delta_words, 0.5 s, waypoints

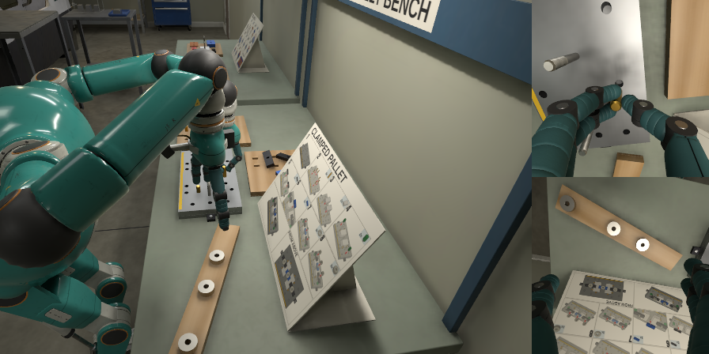R -89 404 520, 0 100 0, -40 0 92, 126, tips 0 -75 146, 12 74 147, -12 74 147. L -104 574 890, -1 100 1, 100 1 -3, 1, tips 0 9 146, 12 -7 147, -12 -11 147. Base. Camera 663, 2 56 83, 100 -3 0

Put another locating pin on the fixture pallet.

R right 0i500500500m500500500 L down 16 away 1 tipaway 0 close 1t500499500i500501499m500501500
